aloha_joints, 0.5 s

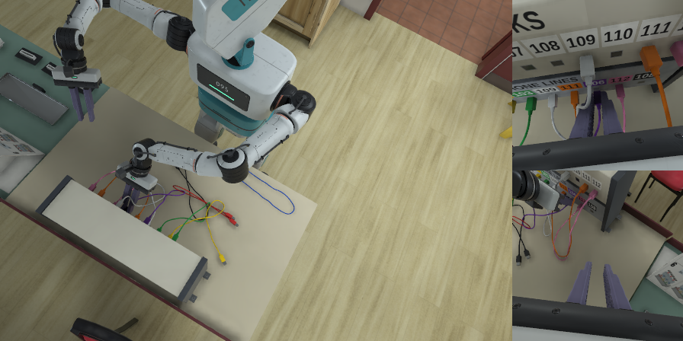R joints 110 88 -93 118 100 -75 -1, 444 -344 1029, 42 27 -87, 55 -84 0, 24. L joints 94 -7 -111 72 60 -70 95, 596 -79 878, 62 4 -79, 6 -100 0, 14. Torso joints 336. Base. Camera 711 346 2099, -38 -10 -92, -54 83 13
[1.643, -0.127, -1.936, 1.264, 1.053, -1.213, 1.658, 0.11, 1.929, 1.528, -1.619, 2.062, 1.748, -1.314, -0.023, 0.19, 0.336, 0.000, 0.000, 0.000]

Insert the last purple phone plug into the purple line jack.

[1.631, -0.140, -1.948, 1.206, 1.063, -1.184, 1.625, 0.00, 1.922, 1.528, -1.625, 2.060, 1.744, -1.304, -0.026, 0.19, 0.339, 0.000, 0.000, 0.000]
